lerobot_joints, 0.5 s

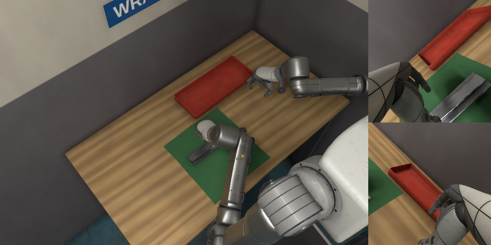R joints 28 41 -52 118 19 -70 47, 574 -139 123, 2 0 -100, 93 37 2, 35, tips 13 15 134, 16 86 136, 6 47 80, -11 43 71. L joints 5 16 -37 115 -9 -80 41, 518 139 63, 1 0 -100, -100 2 -1, 34, tips 13 -16 134, 16 -86 136, 7 -47 80, -11 -44 71. Torso joints 845. Base. Camera -31 541 1269, 47 -25 -85, -51 -86 -3
{"right_j1.pos": 27.7, "right_j2.pos": 41.4, "right_j3.pos": -52.4, "right_j4.pos": 118.3, "right_j5.pos": 19.3, "right_j6.pos": -69.7, "right_j7.pos": 47.5, "right_grip.pos": 34, "right_thumb_x.pos": 12.8, "right_thumb_y.pos": 15.3, "right_thumb_z.pos": 134.1, "right_index_x.pos": 16.5, "right_index_y.pos": 86.4, "right_index_z.pos": 135.7, "right_middle_x.pos": 6.2, "right_middle_y.pos": 46.7, "right_middle_z.pos": 79.7, "right_ring_x.pos": -10.7, "right_ring_y.pos": 43.5, "right_ring_z.pos": 71.3, "left_j1.pos": 5.2, "left_j2.pos": 16.2, "left_j3.pos": -37.0, "left_j4.pos": 115.2, "left_j5.pos": -8.6, "left_j6.pos": -80.0, "left_j7.pos": 41.2, "left_grip.pos": 33, "left_thumb_x.pos": 12.9, "left_thumb_y.pos": -15.9, "left_thumb_z.pos": 134.3, "left_index_x.pos": 16.4, "left_index_y.pos": -86.0, "left_index_z.pos": 135.7, "left_middle_x.pos": 7.1, "left_middle_y.pos": -47.0, "left_middle_z.pos": 80.1, "left_ring_x.pos": -10.8, "left_ring_y.pos": -43.5, "left_ring_z.pos": 70.9, "t1.pos": 844.6, "forward.pos": 0.0, "left.pos": 0.0, "turn_left.pos": 0.0}

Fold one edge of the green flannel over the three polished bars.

{"right_j1.pos": 34.6, "right_j2.pos": 41.2, "right_j3.pos": -58.0, "right_j4.pos": 111.0, "right_j5.pos": 32.5, "right_j6.pos": -54.6, "right_j7.pos": 28.8, "right_grip.pos": 34, "right_thumb_x.pos": 12.9, "right_thumb_y.pos": 14.9, "right_thumb_z.pos": 134.0, "right_index_x.pos": 16.5, "right_index_y.pos": 86.7, "right_index_z.pos": 135.7, "right_middle_x.pos": 6.2, "right_middle_y.pos": 46.7, "right_middle_z.pos": 79.8, "right_ring_x.pos": -10.7, "right_ring_y.pos": 43.5, "right_ring_z.pos": 70.6, "left_j1.pos": 8.7, "left_j2.pos": 29.1, "left_j3.pos": -35.9, "left_j4.pos": 116.0, "left_j5.pos": 12.6, "left_j6.pos": -67.2, "left_j7.pos": 26.1, "left_grip.pos": 34, "left_thumb_x.pos": 13.4, "left_thumb_y.pos": -15.3, "left_thumb_z.pos": 134.3, "left_index_x.pos": 16.5, "left_index_y.pos": -86.4, "left_index_z.pos": 135.7, "left_middle_x.pos": 7.1, "left_middle_y.pos": -46.2, "left_middle_z.pos": 79.6, "left_ring_x.pos": -10.8, "left_ring_y.pos": -43.5, "left_ring_z.pos": 71.0, "t1.pos": 844.9, "forward.pos": -0.1, "left.pos": -0.1, "turn_left.pos": 0.0}
